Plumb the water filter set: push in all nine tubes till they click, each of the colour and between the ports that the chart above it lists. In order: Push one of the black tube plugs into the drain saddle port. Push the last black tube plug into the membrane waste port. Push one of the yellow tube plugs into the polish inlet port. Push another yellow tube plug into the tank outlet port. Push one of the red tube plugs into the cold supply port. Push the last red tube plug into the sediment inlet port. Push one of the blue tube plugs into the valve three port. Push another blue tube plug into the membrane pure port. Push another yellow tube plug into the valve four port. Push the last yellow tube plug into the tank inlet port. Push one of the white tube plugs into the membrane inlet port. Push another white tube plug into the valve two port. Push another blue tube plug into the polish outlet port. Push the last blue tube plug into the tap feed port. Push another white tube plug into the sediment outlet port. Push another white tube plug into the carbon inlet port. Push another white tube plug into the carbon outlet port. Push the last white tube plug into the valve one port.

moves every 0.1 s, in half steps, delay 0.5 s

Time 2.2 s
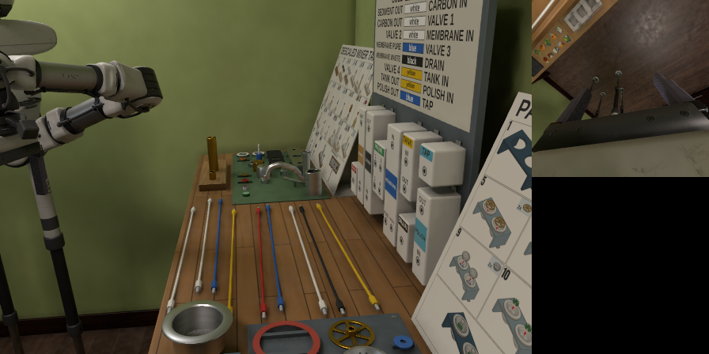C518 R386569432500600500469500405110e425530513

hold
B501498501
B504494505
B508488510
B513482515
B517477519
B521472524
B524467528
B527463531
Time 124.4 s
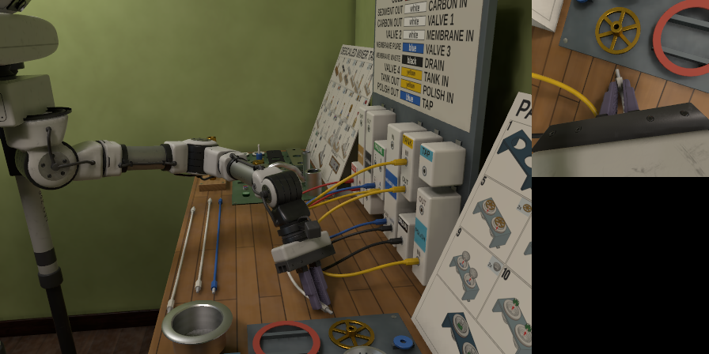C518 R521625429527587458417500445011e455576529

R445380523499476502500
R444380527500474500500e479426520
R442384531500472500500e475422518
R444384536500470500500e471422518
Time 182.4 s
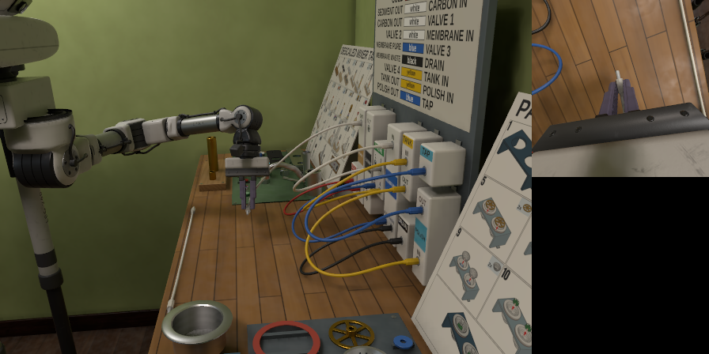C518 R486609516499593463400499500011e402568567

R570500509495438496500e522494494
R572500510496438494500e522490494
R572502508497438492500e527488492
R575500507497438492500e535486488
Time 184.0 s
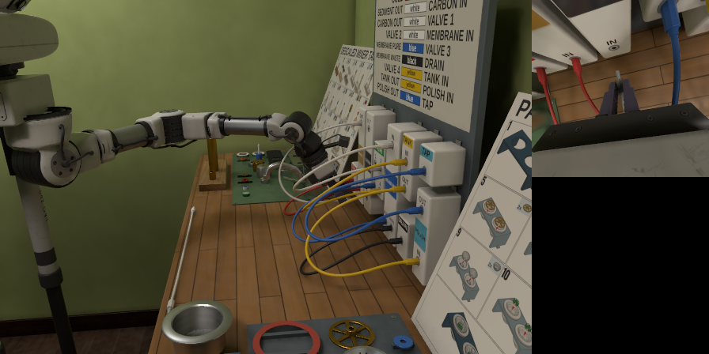C518 R548610523550586502505500400011e433561553

hold
R508496497
R513492494
R517492496
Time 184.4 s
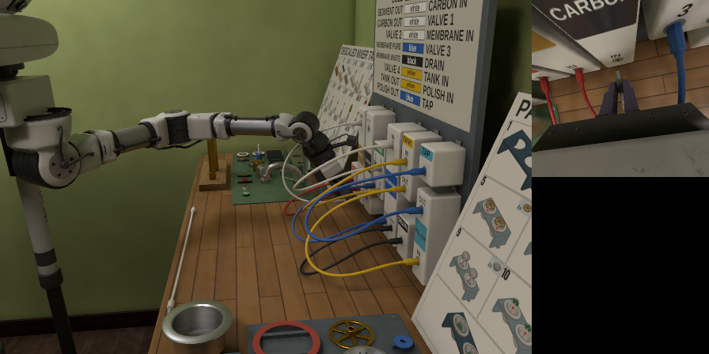C518 R552609524551586503506500400011e436561551

R517494500
R520498499
R522500500
R515500500
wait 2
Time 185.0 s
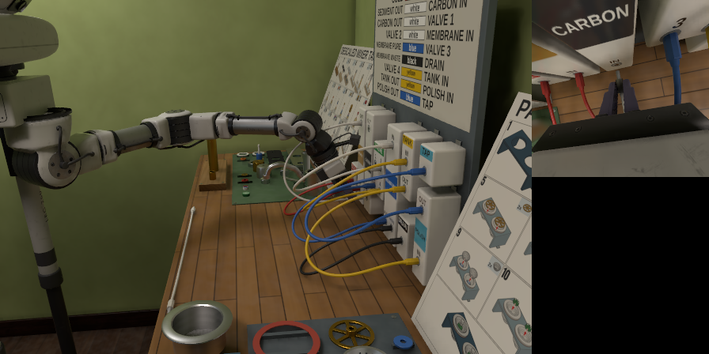C518 R554608523550586503506500400011e438561550

R510500502
R518500503
R523500503
R523500503
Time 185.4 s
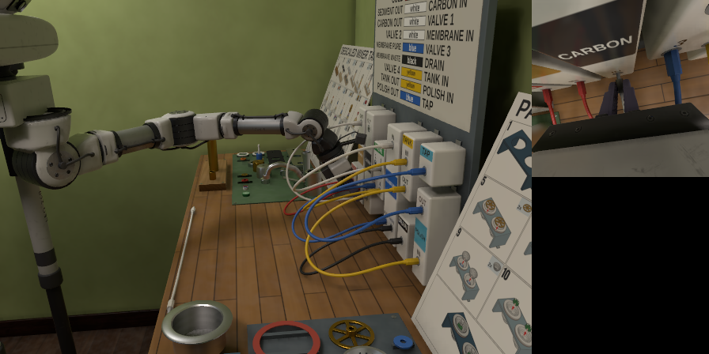C518 R557608523550586503506500400011e441561547

R521500502
hold
hold
R506500502
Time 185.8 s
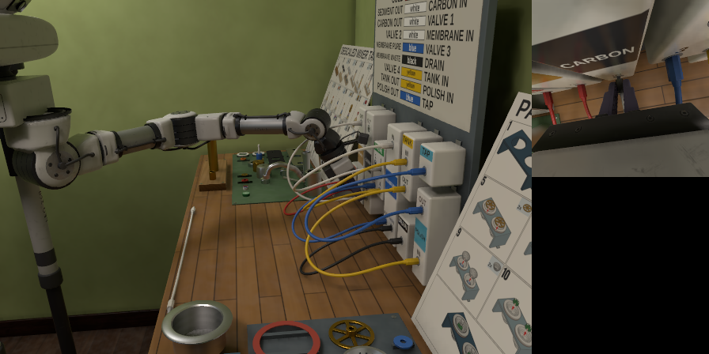C518 R558608523549587503506500400011e442561546

R497500501
R496500500
R496500500
hold
hold
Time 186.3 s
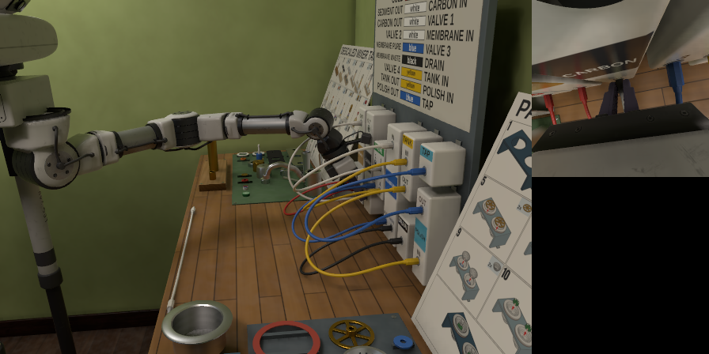C518 R560608523549587503506500400011e443561544

R500498500500500500500
hold
hold
hold
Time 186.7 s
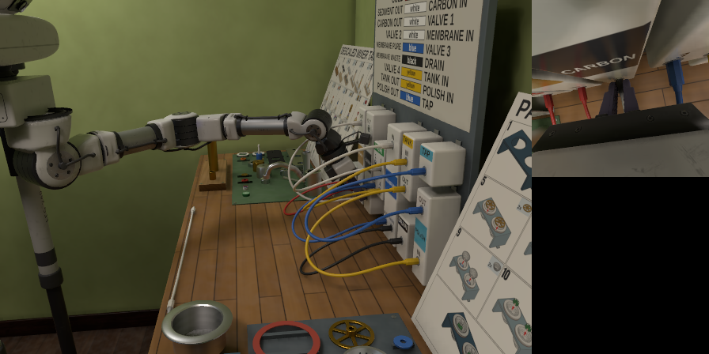C518 R560608523551586503506500400011e442561546

R498500499500500500510
R498500499500500500509
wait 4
R493496501
R477484499
R453470498500498500500
R425456498500492500500e446472543
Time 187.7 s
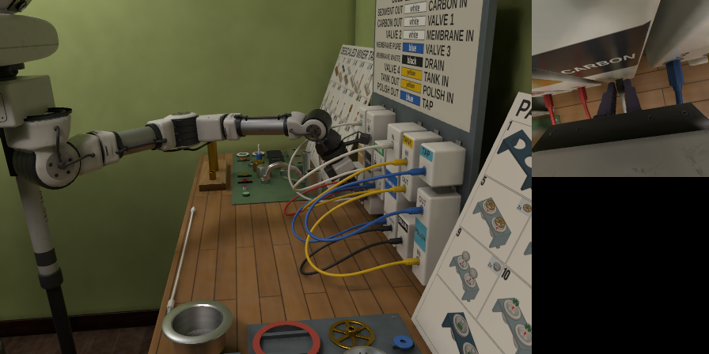C518 R559608523551586503506500400020e442561546

R402450497499484502500e433464548
R387450495499476502500e427460546
R381456495499468502500e428460540
R376464497499462502500e428458533
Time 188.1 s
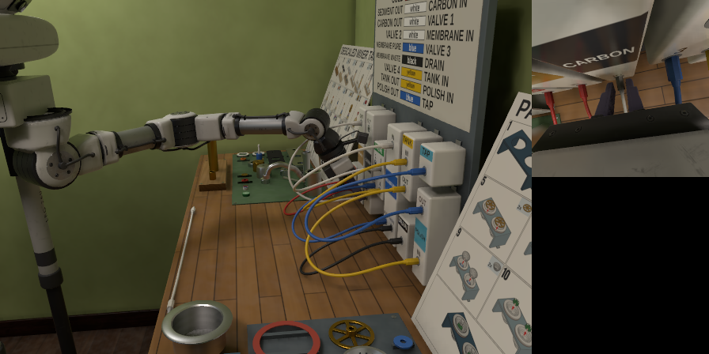C518 R557607523551586503506500400020e440561547

R374468501499458502500e430460528
R373472505499456502500e433462522
R371478508499454502500e434466519
R371482510499452502500e438468514
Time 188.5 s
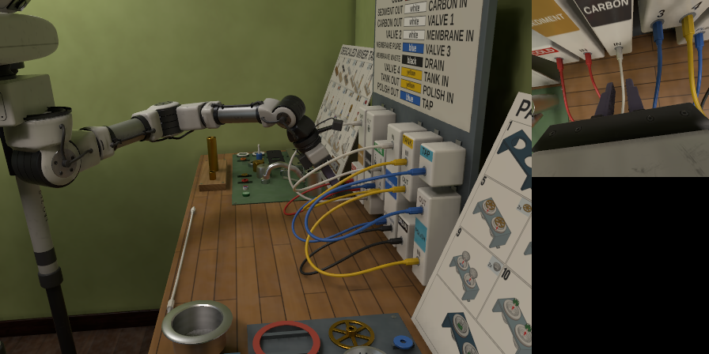C518 R539597523550586508516500401020e428554556

R371486515498450504500e436472513
R371490519498450504500e435476510
R373494526499450502500e432482509
R374496533501450503500e425482509
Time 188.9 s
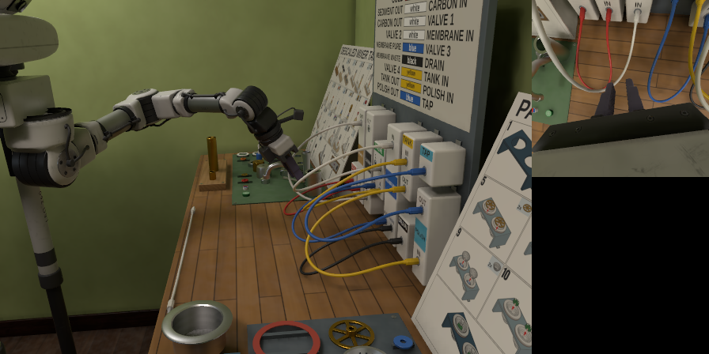C518 R514590523546586522543500410020e413547562

R379496544499448502500e419482504
R385498561499446502500e402458492
R396502576499448502500e395460488
R408506588499452502500e399486489
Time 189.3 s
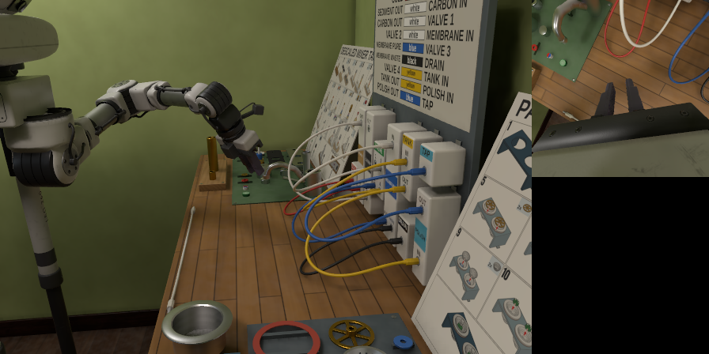C518 R488587526536586535571500429020e399541565

R424520586499458502500e414510493
R445542573499466502500e443520496
R463562550502472501500e471526503
R472572525502476501500e493530508
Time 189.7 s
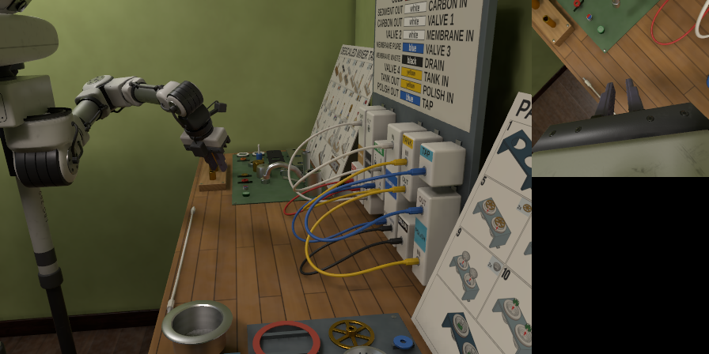C518 R463586535521586546591500459020e381536566

R475576507500478500500e506528507
R481574499500482500500
R486564497500488500500
R493542497
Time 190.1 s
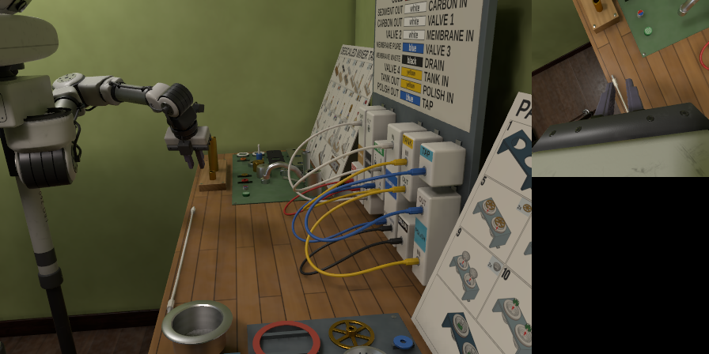C518 R447591551506587549599500488020e364536564

R499520497
R501506498
hold
hold
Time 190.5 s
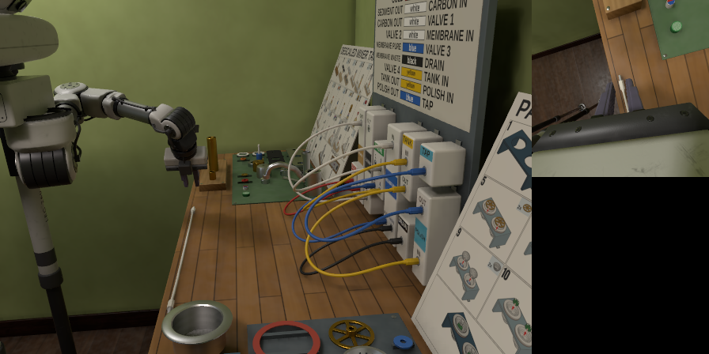C518 R442606554498587550600500503020e363542566

hold
hold
R499516502
R498534504
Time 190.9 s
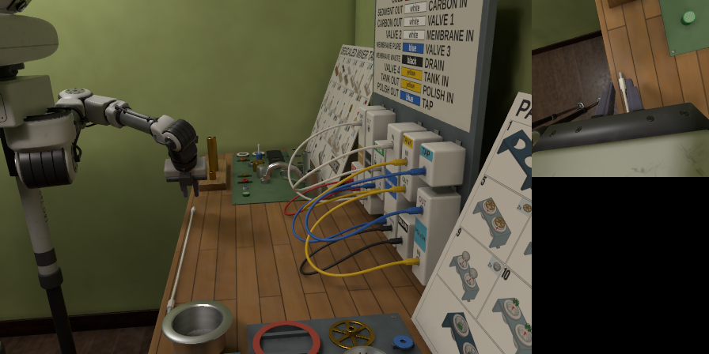C518 R442612554497587550600500505020e364546567

R498550504
R498556504e509522504
R499548502
R500532500
R501516498
hold
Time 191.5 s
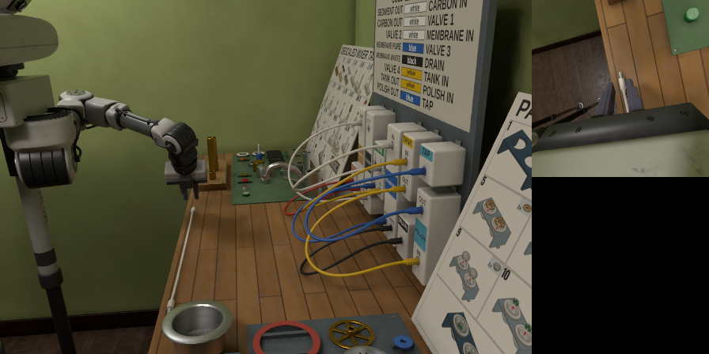C518 R441615554497587550600500505020e364548567

hold
R500502500500500500480
hold
hold
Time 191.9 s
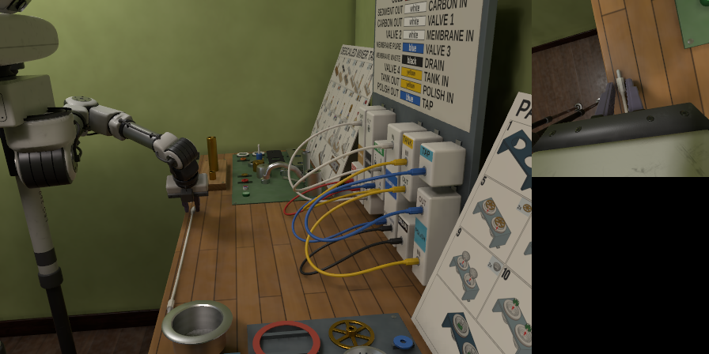C518 R441624555497587550600500506020e366552568

hold
hold
hold
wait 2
R504478500499502502500
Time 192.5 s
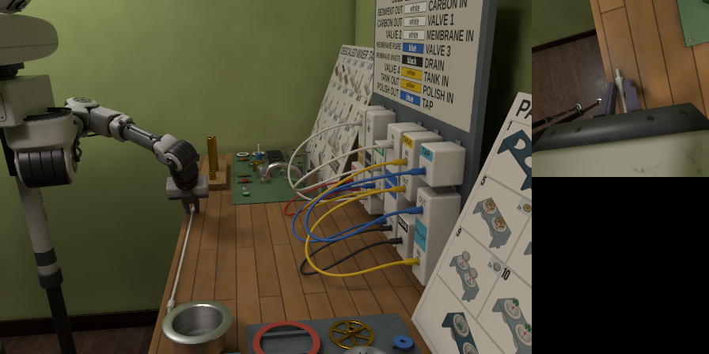C518 R441625555497586550600500506011e366552568

R514454497499506502500
R532426489500516500500e510458496
R551412480500526500500e523452496
R567402467500536500500e535448495
R579404459500544500500
R588408454500548500500
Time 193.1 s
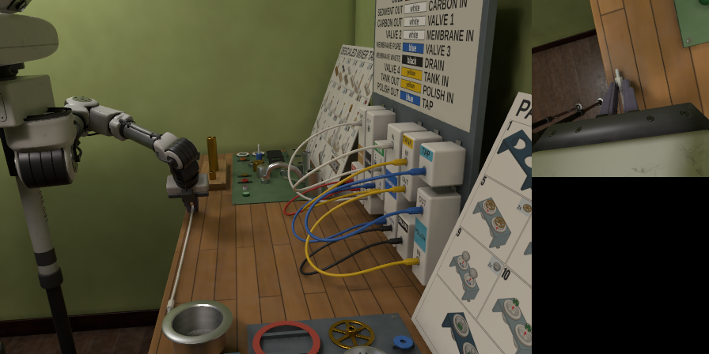C518 R442622554497587550600501504011e366552568

R594414454500550500500
R600420454501552498500e557472493
R604424456501554498500e558474491
R606426457501554498500e562482491
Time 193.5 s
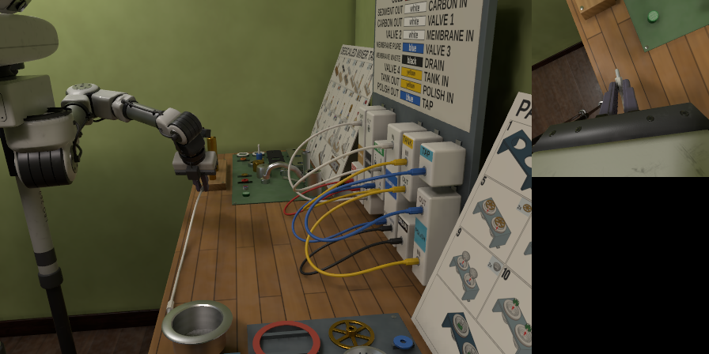C518 R453604549507587549599501484011e370543567

R610430458500554500500e567490490
R614436458498554499500e570494487
R616440459499554497500e573498484
R618448464501554498500e576504483
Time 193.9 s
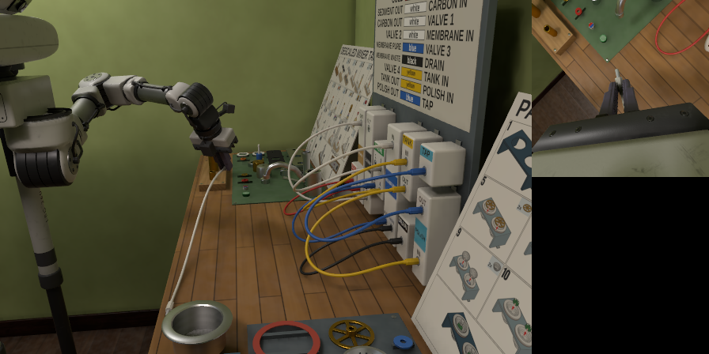C518 R472587540524587544587501450011e382536566

R623454468501552498500e583506477
R629464475501550498500e589514473
R631472480499546497500e591518468
R634486489501542498500e594522460
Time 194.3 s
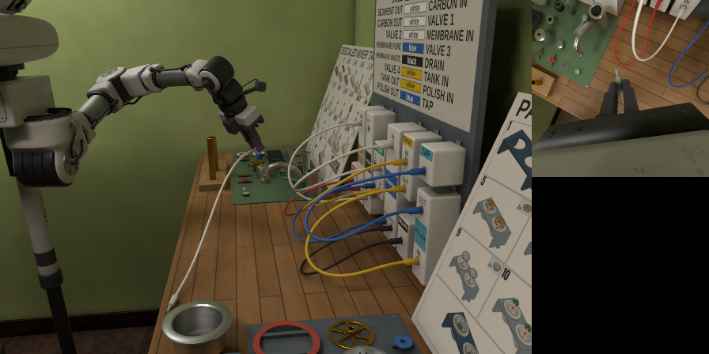C518 R495573531538587531562501421011e396533564

R631496495501538498500e592522453
R614504501501526498500e582518451
R589504504501512498500e566512455
R556504505e541508469
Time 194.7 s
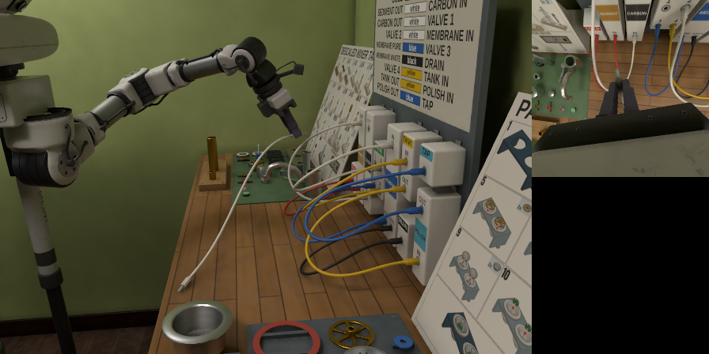C518 R521564525547587515529500404011e413534559

R528504505501500498500
R509504504
hold
hold
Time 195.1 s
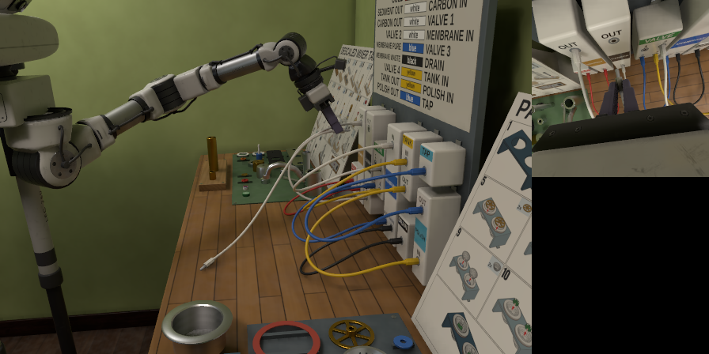C518 R546563523549587503506500400011e432538550

hold
hold
R505496498
R512492496
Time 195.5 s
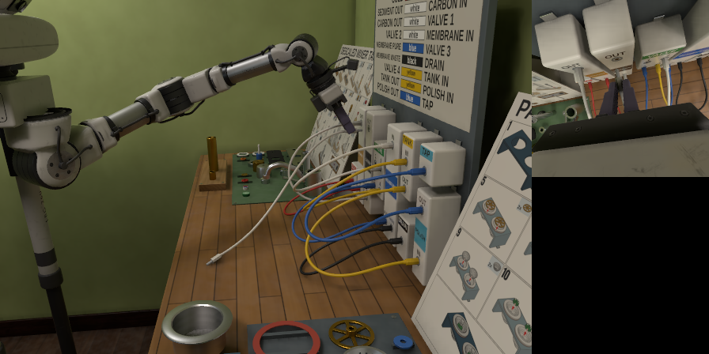C518 R551563524550586503506500400011e438539545

R515494495
R516498498
R519500501
R521498502
R514500502
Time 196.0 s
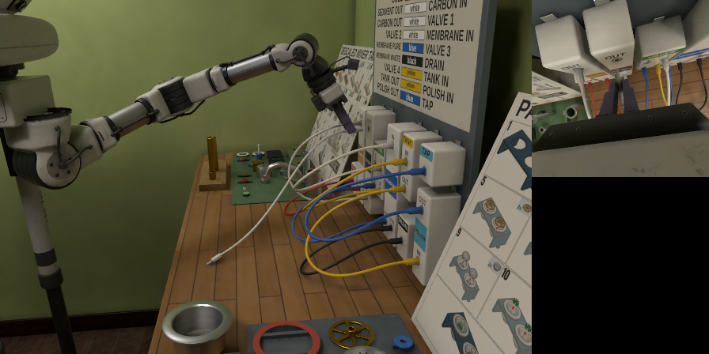C518 R552563524550586503506500400011e438539545

hold
hold
hold
R512500503
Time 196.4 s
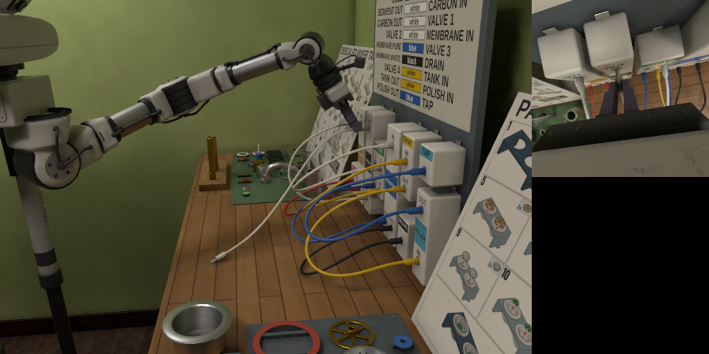C518 R556562523550587503506500400011e442539542

R518500503
R523500503
R523500503
R523502503
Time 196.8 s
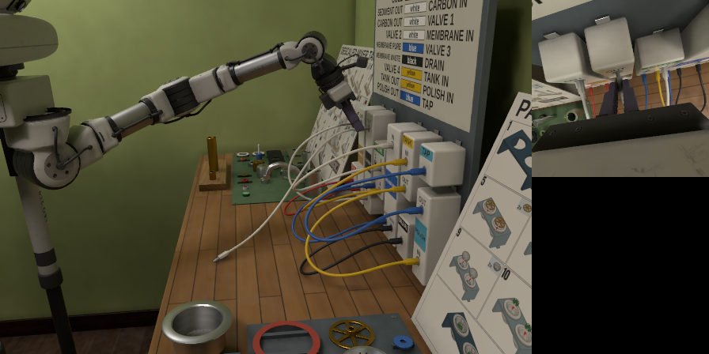C518 R556562523550587503506500400011e443539540

hold
hold
hold
R506502502
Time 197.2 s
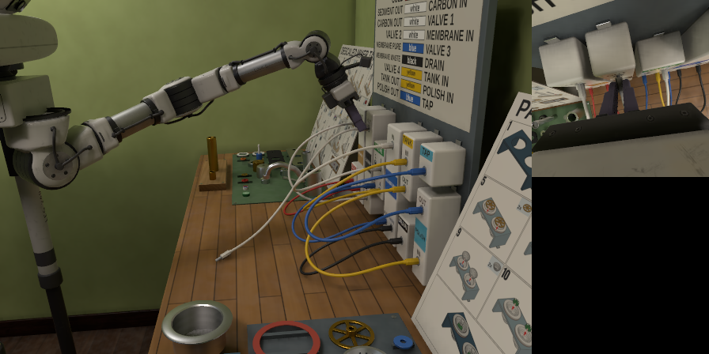C518 R558562523549587503506500400011e445539538

R497502501
R496502500
hold
hold
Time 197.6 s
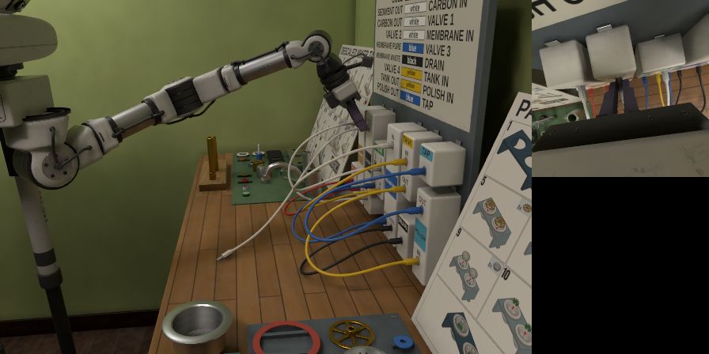C518 R559562523548588503506500400011e446539537

R500500500500500500500
hold
hold
hold
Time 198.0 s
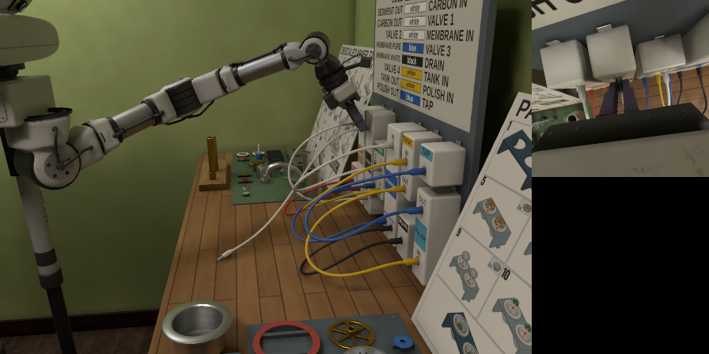C518 R559562523551586503506500400011e445539539

R498500499500500500510
R498500499500500500509
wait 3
R486492498
R465482496499500502500
R435478489499508502500
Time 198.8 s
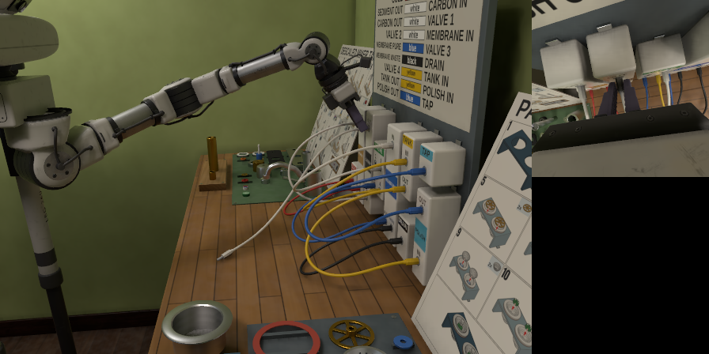C518 R559562523551586503506500400019e444539539

R414488478499520502500e436500556
R406504471501538503500e433514559
R410518468500554504500e442528552
R418530467500562506500e455542542
R427534468500562506500e465546533
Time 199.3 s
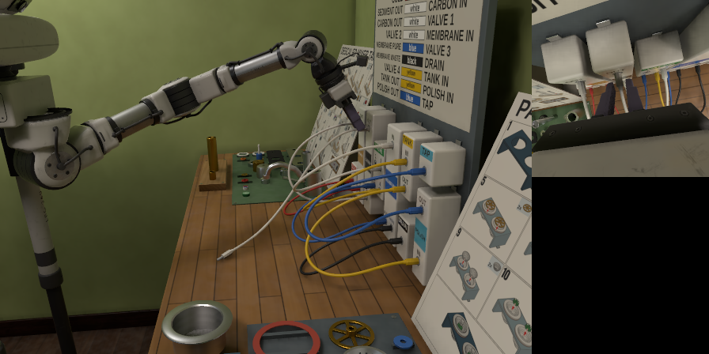C518 R555560523550586503506500400020e442539541

R433536468500562504500e475546524
R436536467502564505500e482546518
R439536469502564505500e488544513
R441536470502562505500e490536509
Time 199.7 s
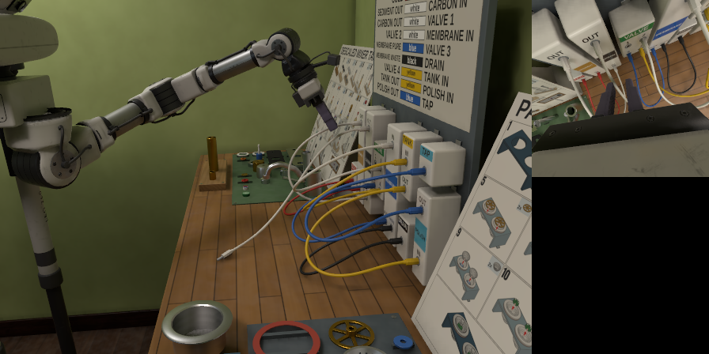C518 R537560518549587492482501402020e429541552

R443538470500562504500e493534506
R445536471503562503500
R445534471503562503500
R445536471503562503500
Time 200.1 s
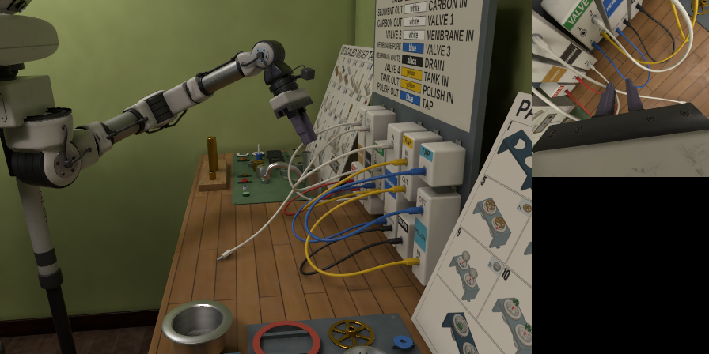C518 R523567511538589473442500419020e423550558

R447538470504562502500e507526499
R447538470504562502500
R445538471504562502500
R445540471504562502500e500502500
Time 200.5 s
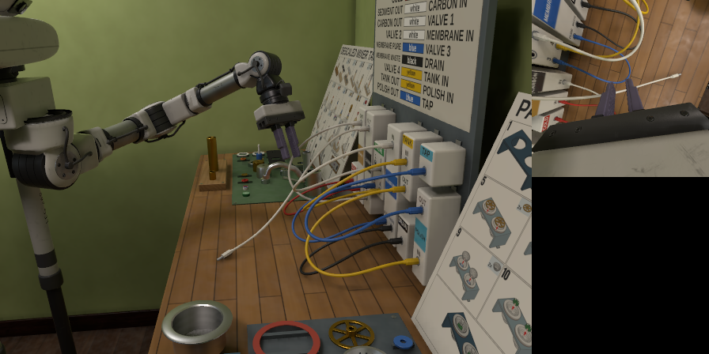C518 R511574505521590462413500451020e422557560

R446542469503562499500e500490500
R445540471503560499500e497476503
R446546469503560499500e502488501
R445550471503560499500e505492498
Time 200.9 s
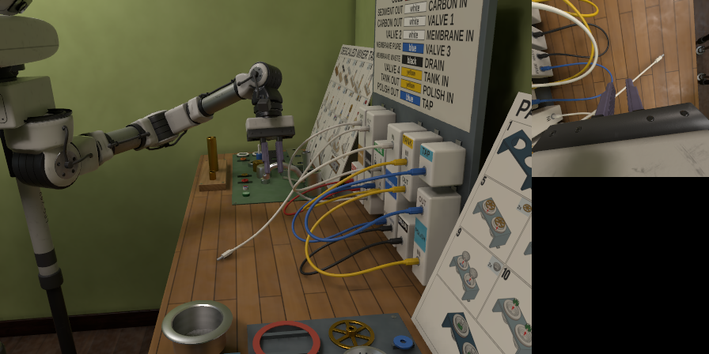C518 R500582499502591459400500493020e423563559

R444556469502562501500e505496498
R444562469500560500500
R452566474500550500500e509524495
R464566481500538500500e506528496
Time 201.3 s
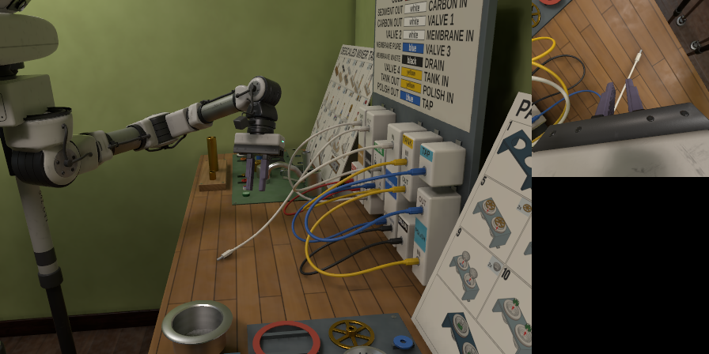C518 R489590493485592463407500537020e423563559

R479546489500522500500e503522497
R491526494e501518498
R498510499e497506501
hold
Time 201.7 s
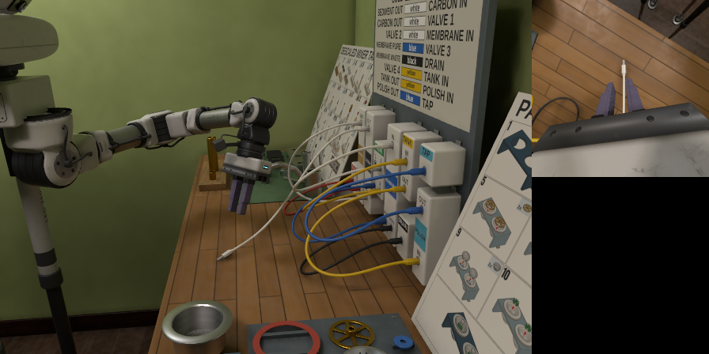C518 R477601487472592474431499572020e424563559

hold
hold
hold
hold
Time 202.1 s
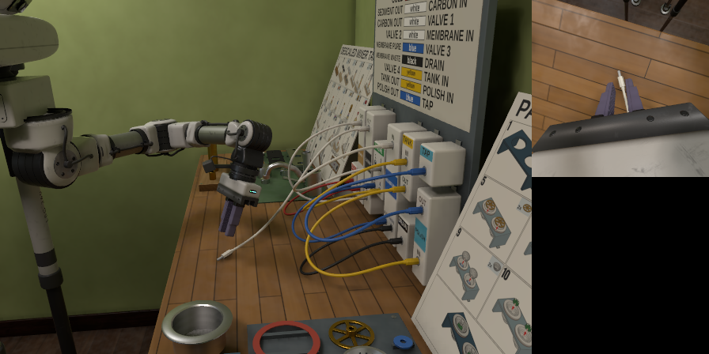C518 R472611484468592479446500584020e425568558

R501514498503496499500
R499530497504494495500
R500546496506494490500
R499552497507494488500
R499546497506496491500
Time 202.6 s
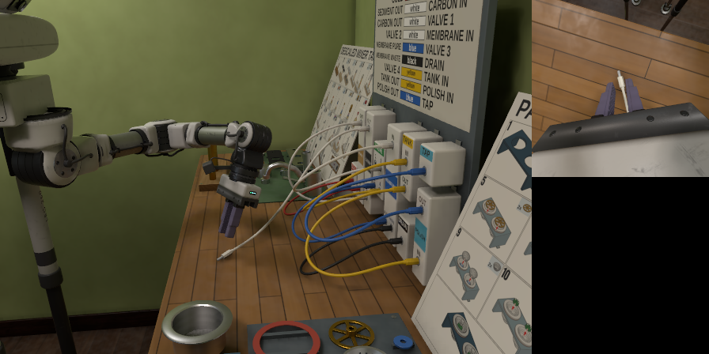C518 R472612484468592479445500584020e425568558

R498532499e498508499
R500516500
hold
hold
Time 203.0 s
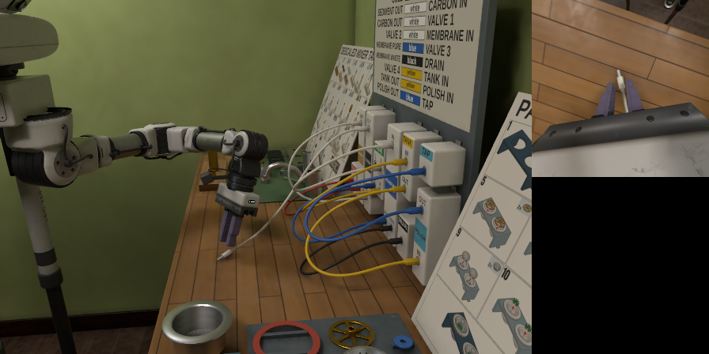C518 R472618484473594481442500582020e424570558

R500500500500500500480
hold
hold
hold
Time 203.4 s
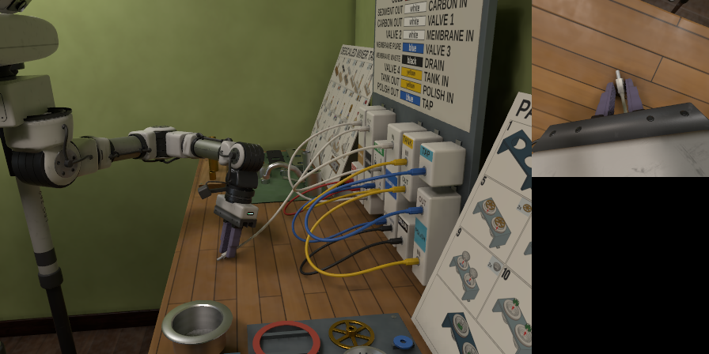C518 R472624483475595483441499581020e423572559

hold
hold
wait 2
R500476500500496500500
R501448498500490500500
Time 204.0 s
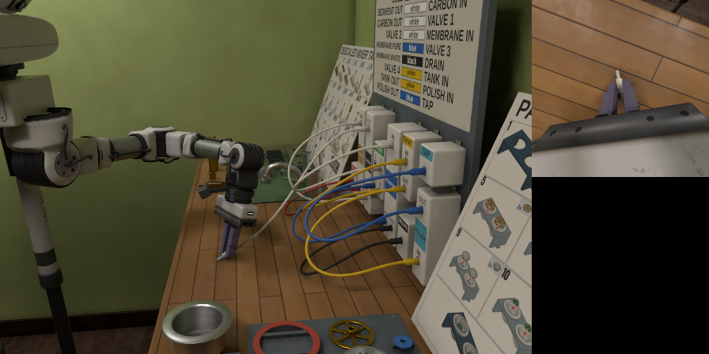C518 R472624483475595483441499581011e423573559

R502414501500472500500e493454508
R504394502500454500500e485442511
R507382503497440501500
R509384504494436504500e474444511
R513390505491436505500e472446510
R519396508491436505500e468444511
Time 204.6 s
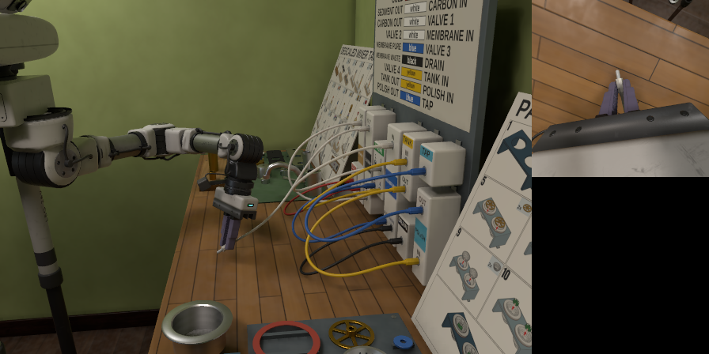C518 R472617483476595482437500578011e423571559

R523400512492436503500e469444507
R528406516493436501500e467448506
R537414519492436499500e471448501
R549424524492436499500e475450498
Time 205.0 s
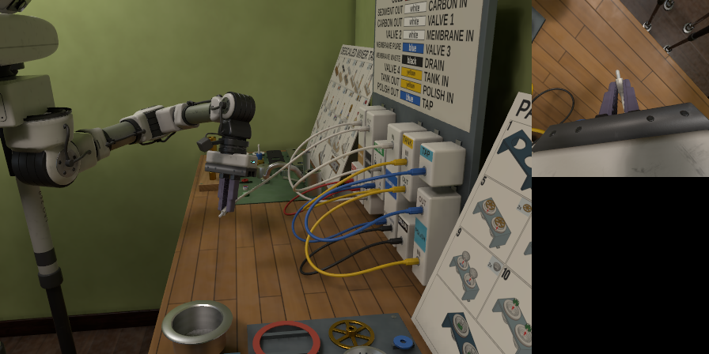C518 R473594484485595472411500545011e418559562

R563440530492436499500e485454494
R576460535493436497500e492462493
R586480537495434496500e499468491
R589496536495434496500e505472489
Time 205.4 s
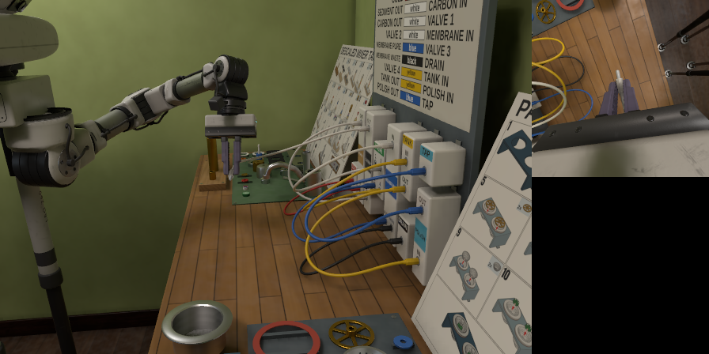C518 R478574487499593463400499501011e412547563

R592506535494436493500e510474487
R594512534494436493500e515474484
R597518533497436492500e525478482
R598524531499436493500e542498482
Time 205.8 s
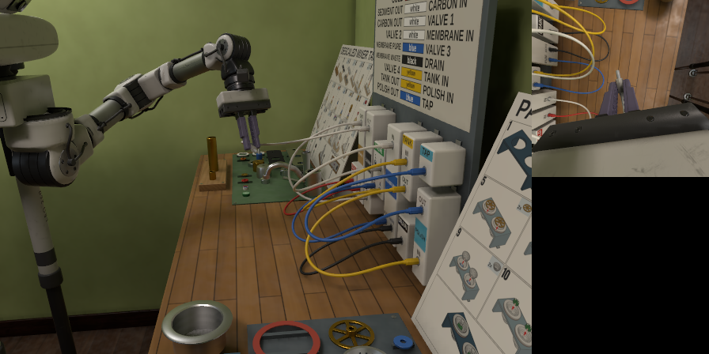C518 R492563493518591461410499457011e409538562

R601532528499436493500e555504477
R606540526499434493500e565500468
R612548522500436494500e584516458
R612552517502440496500
